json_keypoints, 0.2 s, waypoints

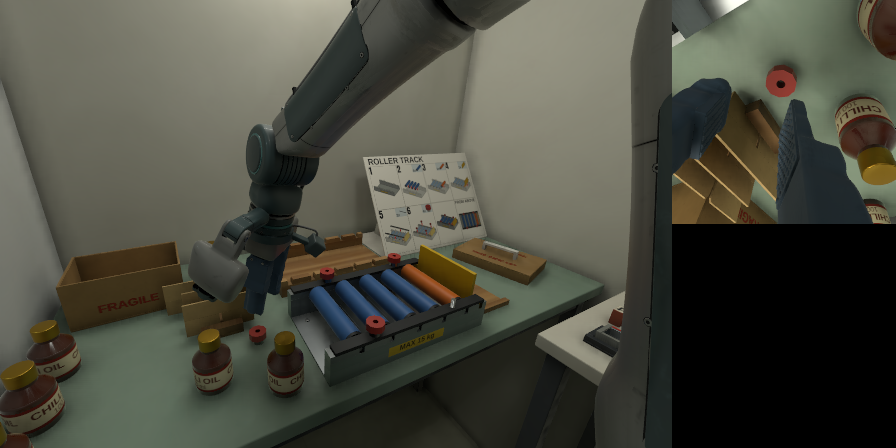R 485 121 81, 17 16 -97, -71 70 -2, 39. Base. Camera 60 212 377, 82 -46 -34, -48 -88 3
{"arm": {"points": [463.5, 102.5, 198.1, 505.4, 100.7, 81.9, 463.7, 141.8, 81.0]}, "base": [0.0, 0.0, 0.000]}

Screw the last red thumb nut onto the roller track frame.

{"arm": {"points": [465.1, 111.7, 171.2, 506.4, 117.3, 54.9, 459.7, 152.6, 54.7]}, "base": [-0.2, 0.0, 0.000]}
